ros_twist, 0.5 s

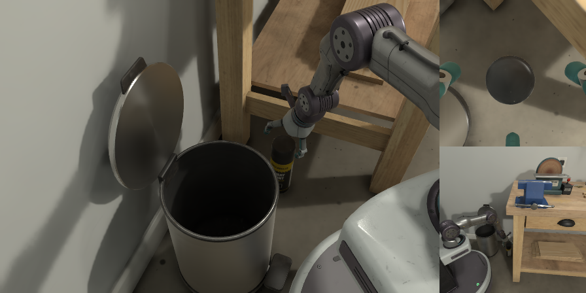R 532 8 246, 39 1 -92, -45 -87 -19, 99, tips 0 -56 123, 49 28 123, -48 28 123. Camera -79 404 1086, 60 -20 -78, -37 -93 -4

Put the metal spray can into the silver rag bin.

twist: {linear: {x: 0.006, y: 0.006, z: -0.104}, angular: {x: -0.01, y: 0.00, z: 0.02}}
gripper: {position: 0.087}
thumb: {thumb_x: 0.000, thumb_y: 0.012, thumb_z: -0.001}
index: {index_x: -0.012, index_y: -0.006, index_z: 0.000}
middle: {middle_x: 0.013, middle_y: -0.007, middle_z: 0.000}
